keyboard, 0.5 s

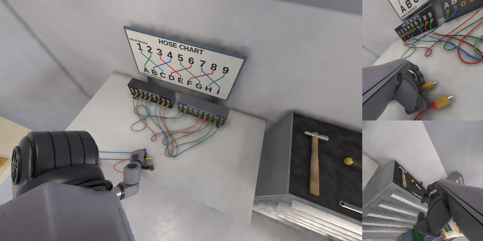R 371 600 -205, 49 87 11, 64 -45 62, 12, tips 16 27 109, 23 66 110, 5 44 74, -11 40 66, -27 37 59. L -211 897 218, 8 100 2, 23 0 -97, 6, tips 16 -31 109, 22 -61 110, 5 -44 74, -11 -40 66, -27 -38 59. Base. Head 59 62. Camera 896, 0 88 47, 100 0 0

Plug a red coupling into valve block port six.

L> x6 thumb 0 -4 -1 index -1 6 -2 ring 0 -1 -1 little 0 0 -1
